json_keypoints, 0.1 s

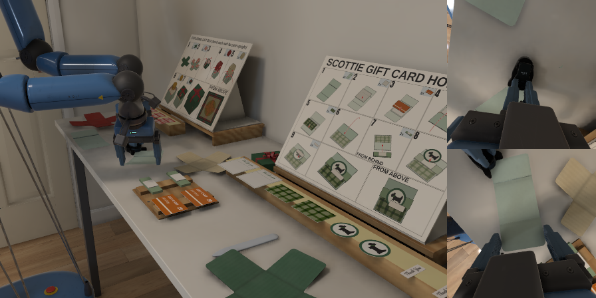R 466 -133 42, 5 33 -94, 99 -13 0, 85. L 447 34 37, 0 1 -100, 78 62 1, 14. Base. Camera 536 -1185 452, 14 93 -35, 99 -15 -1
{"right": {"points": [460.4, -172.4, 155.5, 413.7, -126.5, 42.0, 518.1, -140.0, 42.5]}, "left": {"points": [446.2, 33.3, 156.6, 460.2, 44.6, 36.7, 433.3, 23.2, 36.5]}, "base": [0.0, 0.0, 0.000]}

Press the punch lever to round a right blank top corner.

{"right": {"points": [463.3, -172.3, 154.4, 418.1, -126.2, 41.1, 519.2, -139.6, 41.2]}, "left": {"points": [445.5, 33.9, 138.3, 459.5, 44.6, 18.3, 432.5, 23.2, 18.2]}, "base": [0.3, -0.1, 0.000]}
